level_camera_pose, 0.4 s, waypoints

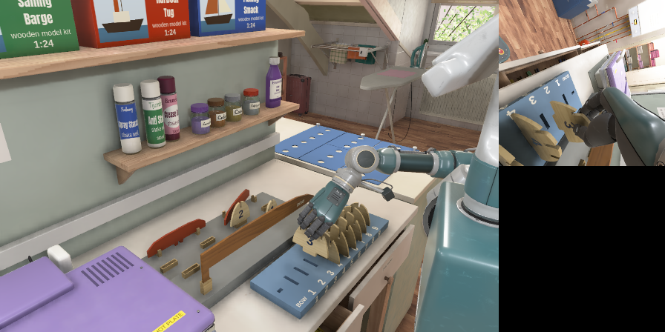R 164 559 791, -41 88 24, -45 3 -89, 1, tips 16 39 124, 21 57 126, 4 53 124, -13 49 121, -28 60 109. Base. Camera 686, 0 42 91, 100 0 0
R541640448459588524455503411001t500500500i500500500m500500500r500500500l500500500 B500500500

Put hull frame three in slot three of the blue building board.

R542646448458588522458503409000t501520491i500489496m500496497r501497499
